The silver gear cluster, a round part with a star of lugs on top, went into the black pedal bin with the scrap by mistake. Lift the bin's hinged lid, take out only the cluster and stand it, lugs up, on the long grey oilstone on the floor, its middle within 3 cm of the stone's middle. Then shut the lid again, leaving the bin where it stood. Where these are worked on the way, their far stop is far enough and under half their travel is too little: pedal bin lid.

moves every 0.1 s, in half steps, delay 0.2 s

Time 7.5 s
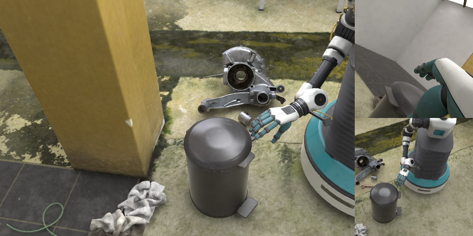C548 R554763451438571467438429466096t515488623i521606624m504606625r487607622l472604602e640715536

hold
R501490498
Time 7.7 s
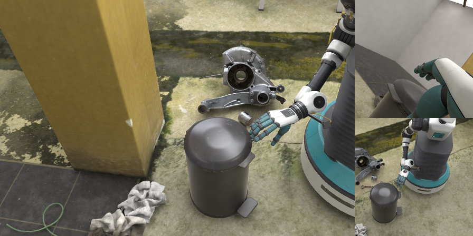C548 R554765451437570466438428467096t515488623i521606624m504606625r487607622l472604602e640719537

hold
hold
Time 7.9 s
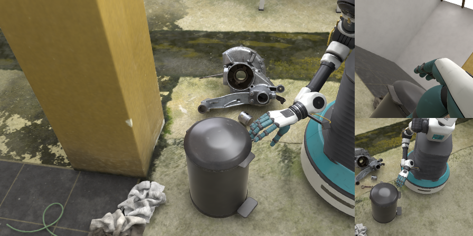C548 R553764450437569466439428467096t515488623i521606624m504606625r487607622l472604602e639719537

hold
R489508493500496500500t500509501i500491501m500491500r500491500l500493504
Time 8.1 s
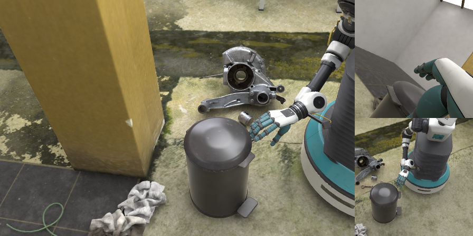C548 R554764450437569466439428467096t515488623i521606624m504606625r487607622l472604602e640719537

R479516486499490502500t500512501i500488501m500488500r500488500l500491505
R470522481499488502500i500489500m500488500r500488500l501491504
